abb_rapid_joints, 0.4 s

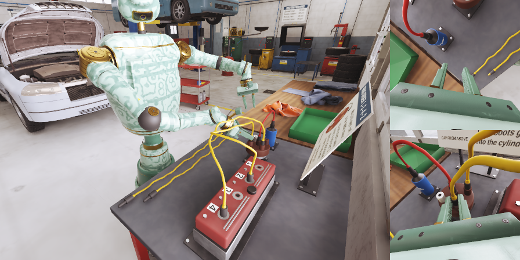R joints 58 -1 -87 71 17 -46 73, 536 172 150, 66 54 -52, 64 -77 2, 15. L joints 36 72 -39 115 93 -95 0, 432 388 215, 28 0 -96, -87 -42 -25, 34. Torso joints 416. Base. Camera 819 -580 588, -57 68 -46, 78 63 -2
T_ROB_R: MoveAbsJ [58.1,-1.4,-87.4,70.8,17.3,-46.0,72.7], vmax, fine, tool0;
T_ROB_R: g_MoveTo 15.1;
T_ROB_L: MoveAbsJ [36.0,71.9,-38.6,115.4,93.1,-94.8,-0.2], vmax, fine, tool0;
T_ROB_L: g_MoveTo 34.4;
Set_torso [416.4];
Set_base [0.0,0.0,0.0];

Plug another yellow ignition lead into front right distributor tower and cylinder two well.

T_ROB_R: MoveAbsJ [57.9,-2.0,-88.1,68.9,16.7,-44.5,72.8], vmax, fine, tool0;
T_ROB_R: g_MoveTo 0.4;
T_ROB_L: MoveAbsJ [36.2,71.8,-38.6,115.1,93.3,-94.9,-0.4], vmax, fine, tool0;
Set_torso [415.4];
Set_base [0.0,-0.1,0.0];
